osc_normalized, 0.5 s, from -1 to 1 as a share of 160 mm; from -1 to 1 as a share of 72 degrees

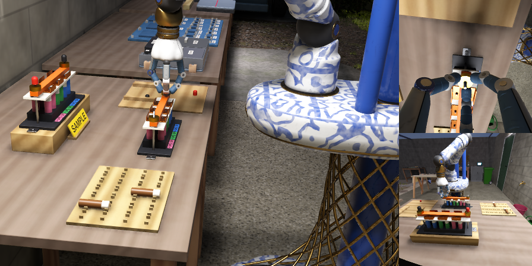R 456 20 102, 1 -1 -100, -91 41 -1, 18, tips 0 -18 146, 15 9 146, -13 10 146. Base. Camera 265 1389 557, 6 -92 -39, -99 -9 5

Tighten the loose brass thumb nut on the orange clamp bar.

[-0.003, 0.005, 0.006, 0.003, 0.000, -0.047, 0.95, 0.000, -0.087, 0.051, 0.104, 0.055, 0.075, -0.090, 0.085, 0.076, 0.000, 0.000, 0.000]
